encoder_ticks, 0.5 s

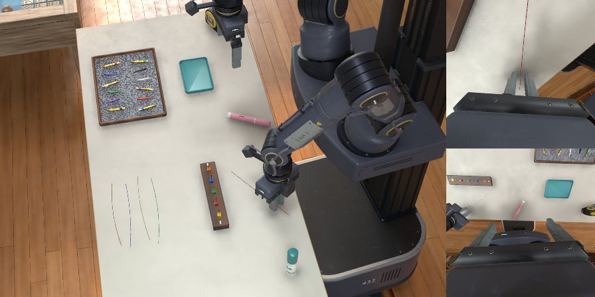R joints -33 16 3 94 -17 82 41, 369 -68 286, 0 0 -100, 0 -100 0, 110. L joints 9 28 3 126 -46 33 -27, 345 239 15, -1 3 -100, -88 -47 0, 16. Torso joints 458. Camera 756 1206 1585, -17 -59 -79, -95 30 -2
1667,2235,2083,3122,1853,2981,2512,110,2151,2365,2084,3486,1526,2421,1738,16,458

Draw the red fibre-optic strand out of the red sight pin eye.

1667,2235,2083,3122,1853,2981,2512,110,2157,2323,2111,3481,1571,2472,1701,60,458
